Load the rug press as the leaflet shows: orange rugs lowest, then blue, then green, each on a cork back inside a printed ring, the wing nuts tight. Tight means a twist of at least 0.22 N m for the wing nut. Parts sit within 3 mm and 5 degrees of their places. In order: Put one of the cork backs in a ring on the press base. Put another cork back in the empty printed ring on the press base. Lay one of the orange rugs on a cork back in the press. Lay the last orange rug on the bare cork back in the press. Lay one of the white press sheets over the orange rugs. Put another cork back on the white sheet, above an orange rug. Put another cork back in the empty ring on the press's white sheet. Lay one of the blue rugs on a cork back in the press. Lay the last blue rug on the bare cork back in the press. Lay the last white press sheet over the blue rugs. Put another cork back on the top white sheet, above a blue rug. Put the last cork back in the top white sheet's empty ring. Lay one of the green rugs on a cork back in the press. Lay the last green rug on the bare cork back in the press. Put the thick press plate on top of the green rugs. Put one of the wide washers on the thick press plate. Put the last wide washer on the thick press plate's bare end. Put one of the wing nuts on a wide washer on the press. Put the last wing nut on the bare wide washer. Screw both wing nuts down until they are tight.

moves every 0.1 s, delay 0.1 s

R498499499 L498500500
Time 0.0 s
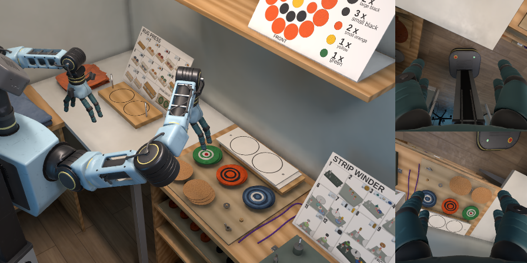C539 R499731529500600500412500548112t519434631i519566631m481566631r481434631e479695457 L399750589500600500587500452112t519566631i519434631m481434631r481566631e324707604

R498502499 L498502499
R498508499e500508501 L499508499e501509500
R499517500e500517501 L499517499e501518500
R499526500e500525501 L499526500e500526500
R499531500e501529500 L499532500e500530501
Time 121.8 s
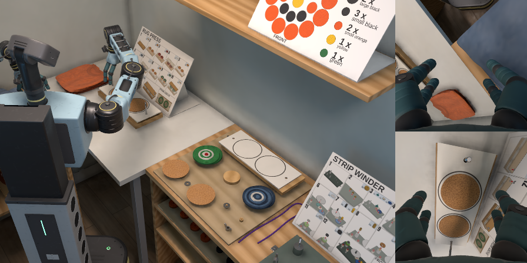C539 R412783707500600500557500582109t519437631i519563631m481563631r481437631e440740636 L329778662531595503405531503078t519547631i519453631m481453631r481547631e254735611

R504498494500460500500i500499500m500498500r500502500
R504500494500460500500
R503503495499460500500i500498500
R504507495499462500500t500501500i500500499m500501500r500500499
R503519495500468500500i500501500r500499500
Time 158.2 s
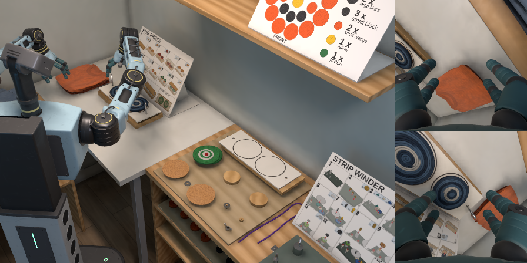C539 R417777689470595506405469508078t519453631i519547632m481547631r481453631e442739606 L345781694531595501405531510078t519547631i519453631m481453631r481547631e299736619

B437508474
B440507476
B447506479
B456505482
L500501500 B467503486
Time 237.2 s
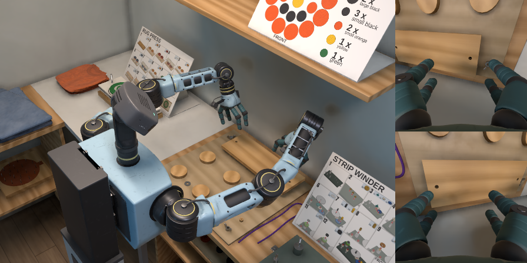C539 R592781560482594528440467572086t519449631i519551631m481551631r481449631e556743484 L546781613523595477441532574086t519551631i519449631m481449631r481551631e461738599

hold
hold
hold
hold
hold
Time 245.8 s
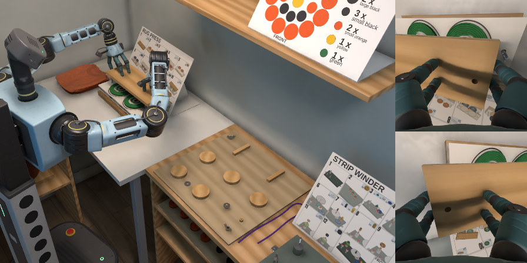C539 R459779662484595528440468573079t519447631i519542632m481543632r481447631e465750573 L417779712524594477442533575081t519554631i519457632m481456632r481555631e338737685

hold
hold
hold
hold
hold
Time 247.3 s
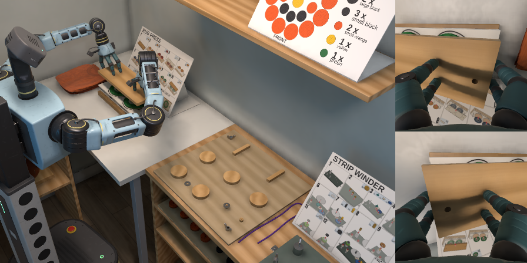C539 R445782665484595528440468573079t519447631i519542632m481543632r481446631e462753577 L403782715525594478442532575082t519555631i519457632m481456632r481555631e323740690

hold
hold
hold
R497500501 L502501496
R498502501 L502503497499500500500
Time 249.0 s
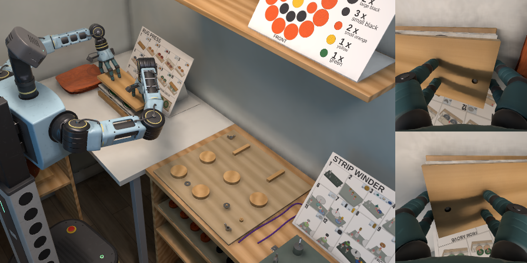C539 R445789666484595528440468573079t519447631i519542632m481543632r481446631e462756576 L403788715524594477442533575082t519554631i519457632m481456632r481555631e322743690

R497513500 L502513495
R497512500t500505501r500507501 L501512496t500495501r500492501
R499508498t500502500r500502500 L499509498t500498500r500497500
R502505495t500499500i500501500m500501500r500499500 L497505501t500501500i500499500m500499500r500501500
R505502491t500497500i500504500m500504500r500497500 L494502506t500502500i500498500m500498500r500502500
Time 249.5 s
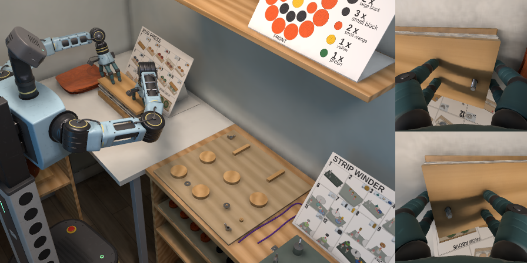C539 R445794665483594528440468573079t519447631i519542632m481543632r481446631e462758575 L403794715524594477442533575082t519555631i519457632m481456632r481555630e322745690

R508500488 L491500509
R506500490t500499500i500509500m500508500r500500501 Lt500499500i500493500m500493500r500499500
R504500494t500502500m500507499r500502500 L496500503t500497500i500492499m500493499r500497500
Ri500507499m500506499r500503500 Lm500493499
hold
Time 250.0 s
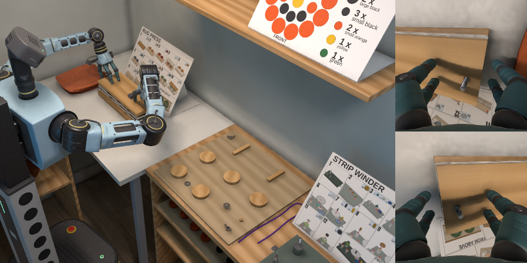C539 R447795662483594529440467573088t519446631i519550632m481550632r481445631e464759572 L400795718525594477442533575088t519554631i519450632m481450632r481555630e321745690

hold
Rm500501500 Lr500499501
Li500499500m500499500
R500499499
hold
R501499499
hold
R500499499
hold
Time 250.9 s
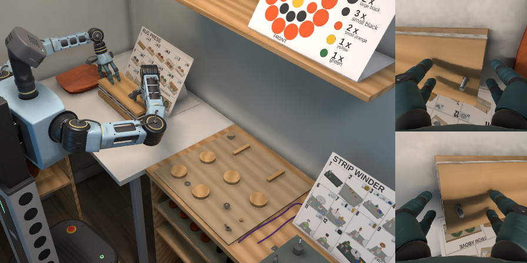C539 R447795662483594529440467573091t519446631i519553631m481553631r481447631e464759572 L400795718525594477442533575090t519554631i519447631m481447631r481553631e321745690

hold
R500487498 L499488498
R502475494t500506500i500494500m500495500r500506500 L498477495t500494501i500505500m500505500r500496500
R511465479499500499500e509483488 L492465483
R520466460498500497500t500506500r500506500 L486462467500498501500r500496500
R530476443497500496500t500506500i500494500m500496500r500506500 L478469450500496501500i500503500m500503500r500496500
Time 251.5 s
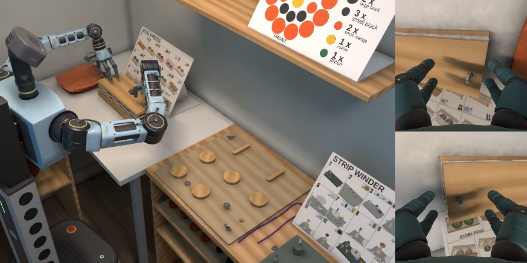C539 R450785657485595528440469573080t519452631i519548631m481549631r481452631e466755568 L398785714525594478442533574081t519548632i519451631m481451631r481550631e317742690

R535488432495500495500t500506500i500494500m500495500r500506500 L473480438500495501500t500497499i500505500m500505500r500495500
R538497428494500495500t500506500r500506500 L470489432500495501500t500499500i500501500m500501500r500498500
R538500427494500495500t500506500i500495500m500495500r500506500 L469493431499495501500t500497500i500507500m500507500r500494500
R538501427494500495500t500506500i500495500m500495500r500506500 L469494430498495502500t500501500i500499500m500499500r500500499
R538501426494500496500t500506500i500495500m500495500r500505500 L469494430498495502500r500501500
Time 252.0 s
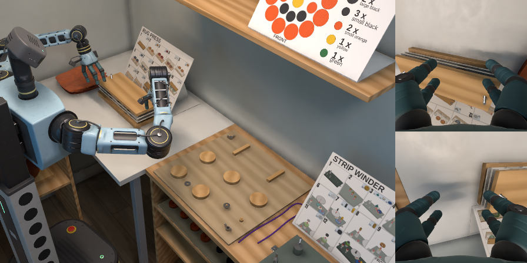C539 R465782630491597523438477575066t519460631i519542631m481544631r481459631e471753548 L387780689526595481436531570074t519546631i519456631m481455631r481545631e300741688

R538500426494501496500t500505500i500495500m500495500r500505500 L470494432498495502500
R538501426494501495500t500505500i500495500m500495500r500505500 L471495437498495501500
R538500427494501495500t500505500i500495500m500495500r500505500 L476496448498496501500
R538501427494500495500t500505500i500495500m500495500r500505500 L482497462e488494494
R538500427494500495500t500505500i500495500m500495500r500505500 L490498478499499501500e495494497
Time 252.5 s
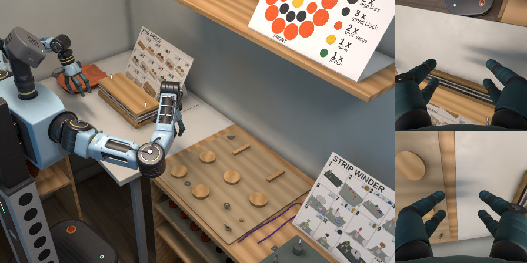C539 R483782596499599516437487577050t519468631i519535631m481536631r481466631e466747515 L375777662526595483430531564077t519547631i519453631m481453631r481547631e287740684

R538501427494500495500t500505500i500495500m500495500r500505500 Le499498500
R537506428494501494500t500505500i500495500m500495500r500505500 L498500496
R534515432494501494500t500504500i500495500m500495500r500505500e474482464
R526535448t500504500i500495500m500495500r500505500
R516551466497500498500t500504500i500495500m500495500r500505500
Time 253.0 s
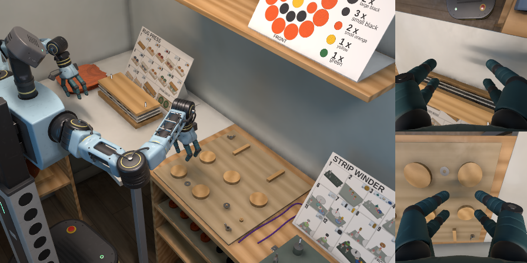C539 R498788567506599509437497578037t519475631i519528631m481530631r481473631e455739497 L374777659525595482430531564077t519547631i519453631m481453631r481548631e286740683

R507553483498500499500t500504500i500495500m500495500r500505500
R502543493t500504500i500495500m500494500r500505500
R499525498t500504500i500495500m500494500r500505500
R498511499t500504500i500495500m500494500r500505500
Rt500504500i500495500m500494500r500505500
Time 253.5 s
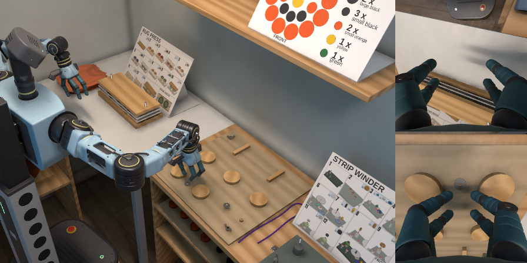C539 R501804562507600507437499578024t519481631i519521631m481522631r481480631e454739496 L374777659525595482430531564077t519547631i519453631m481453631r481548631e286740683

Rt500504500i500495500m500494500r500505500
R499500500t500504500i500495500m500494500r500505500
Rt500504500i500495500m500494500r500505500
Rt500504500i500495500m500494500r500505500
Rt500504500i500495500m500494500r500505500
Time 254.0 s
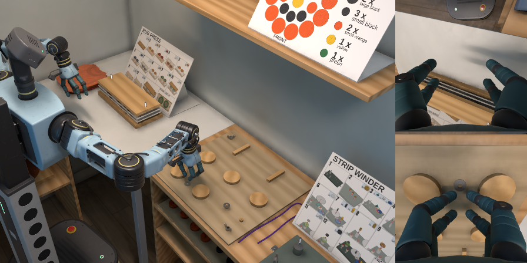C539 R500804562507600507437499578011t519487631i519514631m481514631r481487631e454739496 L374777659525595482430531564077t519547631i519453631m481453631r481548631e286740683

R499499501t500504500i500495500m500494500r500505500
Rt500504500i500495500m500494500r500505500
Rt500504500i500495500m500494500r500505500
Rt500504500i500495500r500505500
Rt500504500i500495500
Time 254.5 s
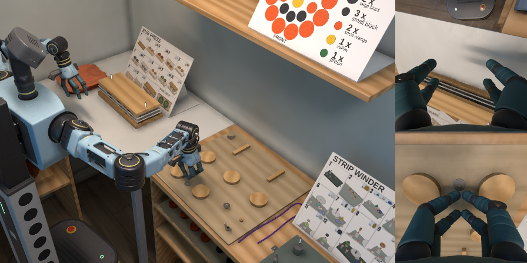C539 R500804563507600507437499578000t519493631i519508631m481507632r481493631e454739496 L374777659525595482430531564077t519547631i519453631m481453631r481548631e286740683

Rt500503499i500495498m500494497r500505498
R499504498t500507497i500489495m500487494r500512495
R498512496t500504498i500494497m500492497r500507497
R498517495499501499500
R499518497t500503499
R499514498i500495498m500494497r500505498
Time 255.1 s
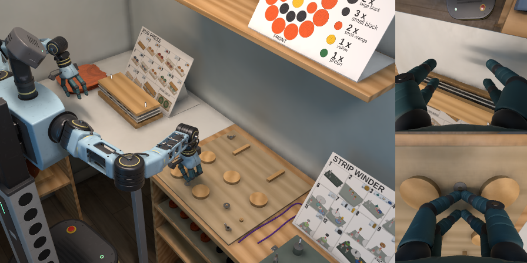C539 R500809561508600506438500578000t519494631i519507631m481506632r481494631e454739496 L374777659525595482430531564077t519547631i519453631m481453631r481548631e286740683

hold
R501504501t500502499
R505504504t500506497i500490495m500489494r500511495
R509504508t500510495i500485492m500483491r500517491
R513503510i500484492m500482491
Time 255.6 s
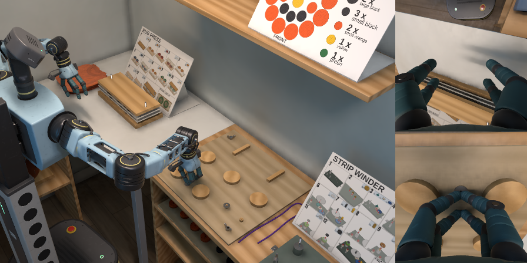C539 R501811562508600506438500578000t519494631i519506631m481506631r481494631e455740497 L374777659525595482430531564077t519547631i519453631m481453631r481548631e286740684

R514503511t500510495r500517491
R514503511
R513502510
R513501510
R513501511
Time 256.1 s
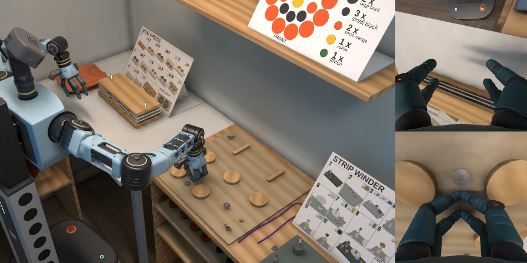C539 R507811566507600505438500578000t519495630i519505630m481505631r481494631e459745503 L374777659525595482430531564077t519547631i519453631m481453631r481548631e286740684

R513501511
R510501509
hold
R503497502
R501489501
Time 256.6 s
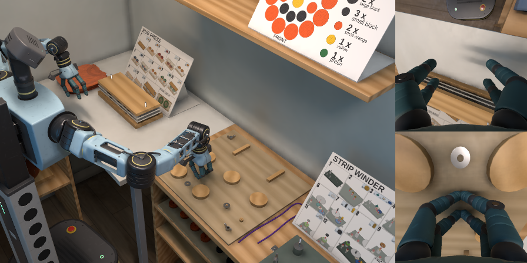C539 R511811570507600505438500578000t519495630i519505630m481505631r481494631e461747506 L374777659525595482430531564077t519547631i519453631m481453631r481548631e286740684

R501482500
R499478500
R498482499
R498489500
R499495500
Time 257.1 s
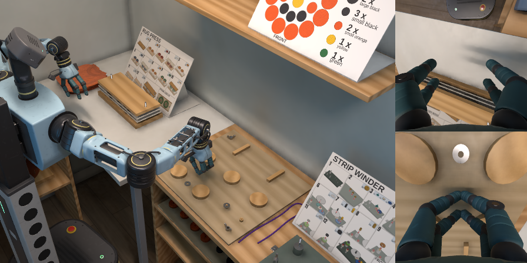C539 R511805570508599506438500578000t519495630i519506630m481505631r481494631e461746505 L374777659525595482430531564077t519547631i519453631m481453631r481548631e286740683

hold
hold
Rt500503498i500494497m500492496r500507496
Rt500501500i500497499m500495498r500504498
Rm500496498
R499499499
Rt500502499r500505498
Ri500497498
Rr500504498
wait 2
R489500492
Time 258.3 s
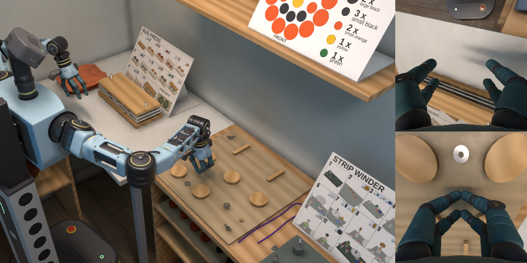C539 R511804570508600506438500578000t519494631i519507630m481505631r481493631e461745505 L374777659525595482430531564077t519547631i519453631m481453631r481548631e286740683

R479501483m500496498
R466502473
R461504469
R466510473r500504498
R476516482
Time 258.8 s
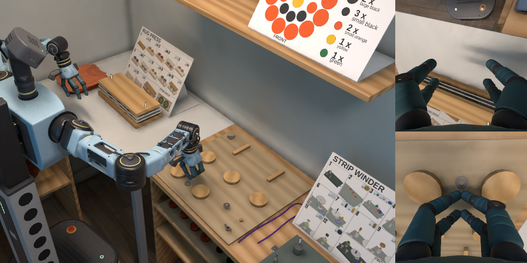C539 R499806560509599506438501578000t519494631i519507630m481506631r481493631e452738494 L374777659525595482430531564077t519547631i519453631m481453631r481548631e286740683

R488517491
R495515496m500497498
R498509499
hold
Rt500504499i500494498m500493497r500507497
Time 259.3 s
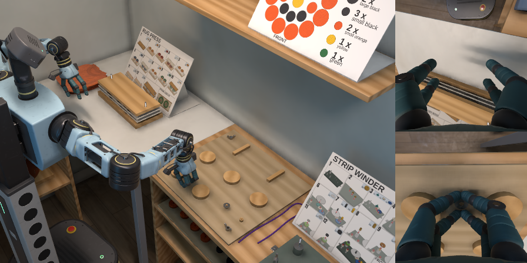C539 R496811558508599506438500578000t519494630i519507630m481506631r481493631e451736493 L374777659525595482430531564077t519547631i519453631m481453631r481548631e286740684

Rt500508497i500488495m500487494r500513494
Rt500510496i500484493m500484492r500516492
R499501500t500510495m500484492r500516492
R502500502m500484492
R505500505r500516492
R509500508m500484492
R511500509
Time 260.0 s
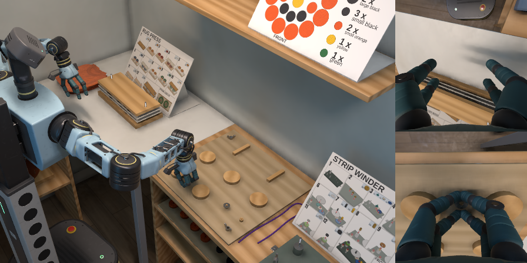C539 R497811559508600506438500578000t519494630i519505630m481505631r481494630e452738495 L374777659525595482430531564077t519547631i519453631m481453631r481548631e286740684

R511500510t500510495i500485492m500483491r500517492
R512500510
R512499510m500483492
R512500509
R511500509
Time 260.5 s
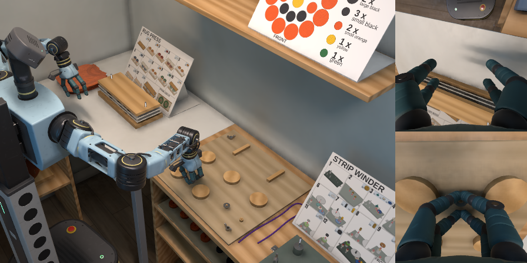C539 R502811563507600506438500578000t519494630i519505630m481505631r481494631e456741499 L374777659525595482430531564077t519547631i519453631m481453631r481548631e286740684

R511499509
R511499510m500483491
R511498509
R508493506
R504486503t500509496i500486493m500485492r500516492
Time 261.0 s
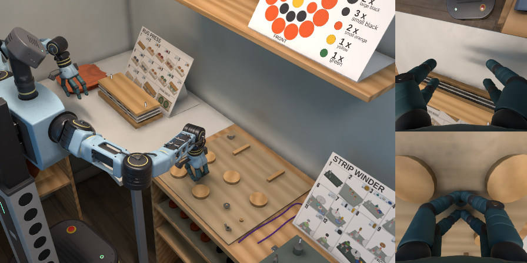C539 R507811567507600506438500578000t519494630i519505630m481505631r481494631e459744502 L374777659525595482430531564077t519547631i519453631m481453631r481548631e286740683

R503480503t500508497i500488494m500486493r500514493
R504478504t500509496i500486493m500484492r500516492
R503485504t500511495i500485492m500483491r500517491
R502492502
hold
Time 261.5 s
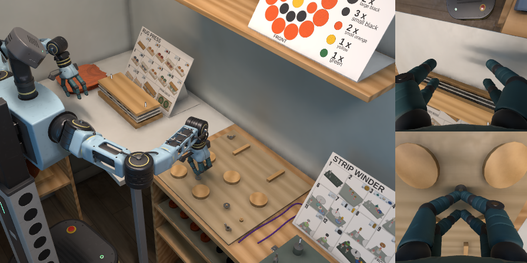C539 R510804569508600506438500578000t519494630i519505630m481505631r481494631e460745504 L374777659525595482430531564077t519547631i519453631m481453631r481548631e286740683

hold
Rt500505498i500493497m500492496r500509496
Rt500501499i500497499m500496498r500504498
Rt500493503i500506503m500505502r500495502
Rt500476505i500524505m500525505r500474505
Rt500456505i500544505m500541505r500461505
Rt500453500i500549501m500555499r500445499
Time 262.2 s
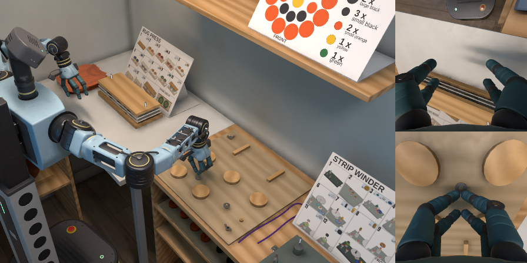C539 R510804569508600506438500578008t519487633i519511633m481510633r481488633e460745504 L374777659525595482430531564077t519547631i519453631m481453631r481548631e286740683

Rt500466497i500536498r500459496
Rt500478494i500526494m500528494r500473494
hold
Rt500494498m500505498
R499500500t500504499i500498498m500495499r500505499
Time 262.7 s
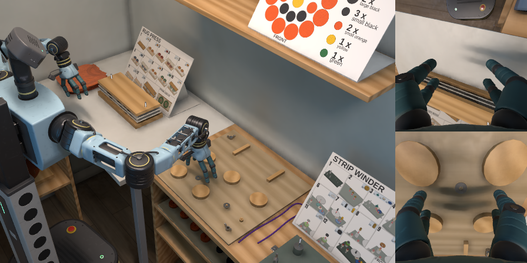C539 R510804569508600506438500578112t519434631i519564632m481566632r481434632e460745504 L374777659525595482430531564077t519547631i519453631m481453631r481548631e286740683

R500505500499503502500t500512500i500489499m500488499r500512500
R502510500497507505500
R503514501496509506500t500511499i500489499m500490499r500511499
R504514501496510506500t500511500i500489500m500489500r500510500
R502509500497507504500t500512496i500488496m500488497r500511499
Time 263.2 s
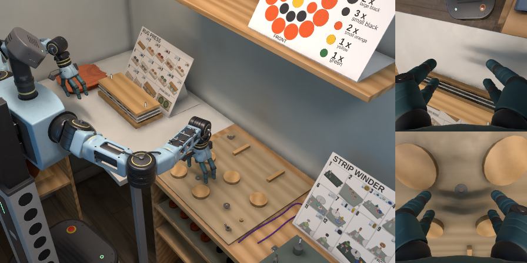C539 R511807569503600502444500583089t519448631i519553631m481553631r481447631e463748508 L374777659525595482430531564077t519547631i519453631m481453631r481548631e286740683

Rt500513489i500487490m500488493r500511493
R499500500t500517483i500485485m500487486r500512488
Rt500514484i500485484m500484483r500516482
Rt500511489i500488487m500487486r500514485
Rt500504496i500491491m500490490r500511489
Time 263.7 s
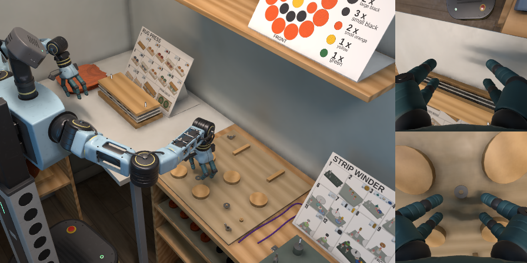C539 R511809569500600500448500585049t518469616i519534619m481536620r481463622e463749509 L374777659525595482430531564077t519547631i519453631m481453631r481548631e286740683

Rt500502497i500497496m500496495r500504495
Rt500502498i500498497m500498497r500502497
Rt500501500i500499500m500499500r500500499
Rt500502499i500496498m500496498r500504498
R499505499t500500499i500499500m500499500r500501500
R500513499499500500500t500502499i500497499m500497499r500503499
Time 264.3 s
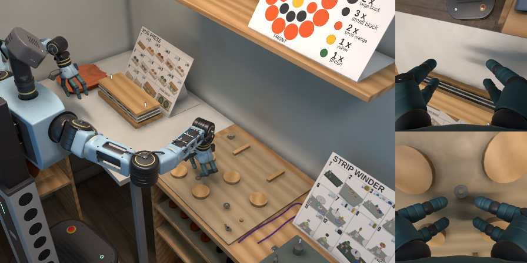C539 R511809569500600500448500585032t519475610i519524609m481524610r481475610e463749509 L374777659525595482430531564077t519547631i519453631m481453631r481548631e286740683

R500519499t500499500i500501500m500501500r500500499
R499521499e502501503
R499516500t500499500
R499509500
hold
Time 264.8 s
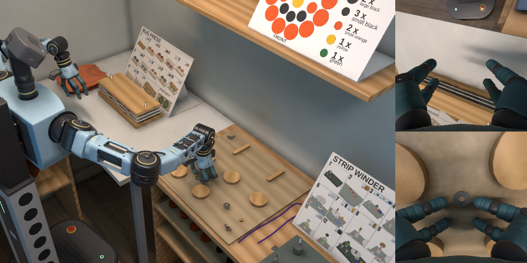C539 R511817569500600499448500585034t519475609i519525609m481525609r481475609e464749511 L374777659525595482430531564077t519547631i519453631m481453631r481548631e286740683

hold
hold
Rt500505500i500495500m500495500r500505500
hold
hold
Rt500505500i500495500m500495500r500505500
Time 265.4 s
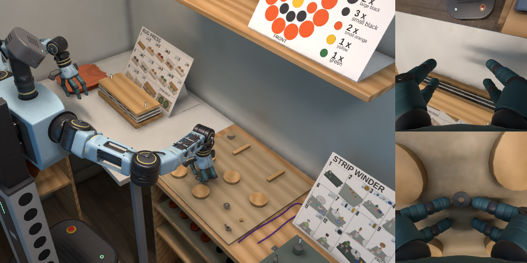C539 R511817569500600500448500585025t519479609i519521609m481521609r481479609e464749511 L374777659525595482430531564077t519547631i519453631m481453631r481548631e286740683

Rt500505500i500495500m500495500r500505500
Rt500505500i500495500m500495500r500505500
Rt500505500i500495500m500495500r500505500
Rt500505500i500495500m500495500r500505500
Rt500505500i500495500m500495500r500505500
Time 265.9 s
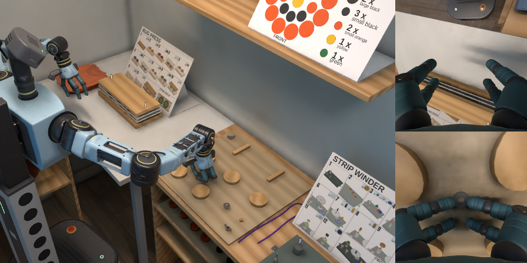C539 R512817569500600499448501585014t519485610i519515609m481514609r481486609e464749511 L374777659525595482430531564077t519547631i519453631m481453631r481548631e286740683

Rt500500499i500500499m500495500r500505500
Rt500500499i500500499m500495500r500505500
Rm500495500r500505500
Rm500495500r500505500
Rm500497500r500503500
